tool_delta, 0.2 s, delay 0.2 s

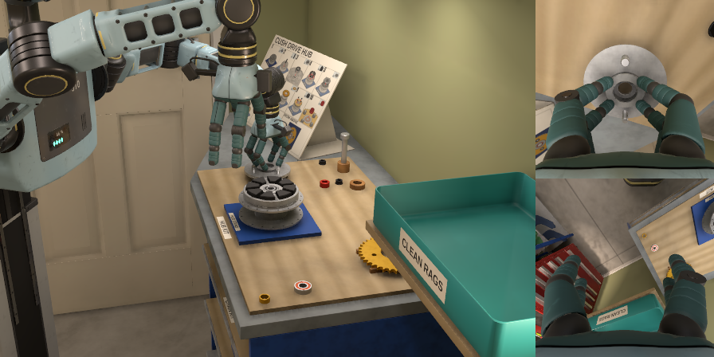R -46 414 1053, 0 100 0, 29 0 96, 112, tips 19 -66 131, 19 66 131, -19 66 131, -19 -66 131. L 1 732 1723, 0 100 0, -80 0 -60, 29, tips 20 23 129, 19 -22 130, -19 -23 130, -19 24 130. Base. Camera 785, 0 41 91, 100 0 0

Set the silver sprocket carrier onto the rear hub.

R501500499 L536526427500500508485t499477490i500537479m500538479r500462479 B500500500
